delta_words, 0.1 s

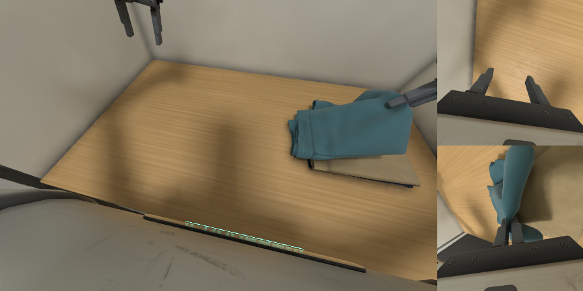R 438 247 278, -52 84 12, 82 54 -19, 8. L -201 170 465, -17 98 3, 97 17 -19, 69. Base. Head 12 57. Camera 411, 0 84 54, 100 0 0

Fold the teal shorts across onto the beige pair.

R right 22 down 14 near 5 tipright 1 close 2 B500500500
